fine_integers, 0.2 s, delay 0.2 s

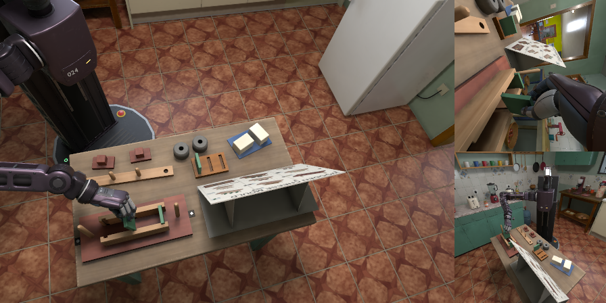R 559 -250 123, 55 -23 -80, 60 77 19, 6, tips 12 29 106, 18 47 106, 3 47 106, -8 33 56, -17 33 50. Base. Camera 850 -314 986, -20 42 -88, 79 60 11
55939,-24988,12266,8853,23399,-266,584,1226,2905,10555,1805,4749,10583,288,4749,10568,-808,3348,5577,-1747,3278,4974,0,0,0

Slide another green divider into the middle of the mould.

56704,-24117,11382,8269,24017,-2472,0,1221,3654,10352,1765,4310,10439,328,4322,10376,-811,3352,5593,-1814,3274,4937,10,-10,3
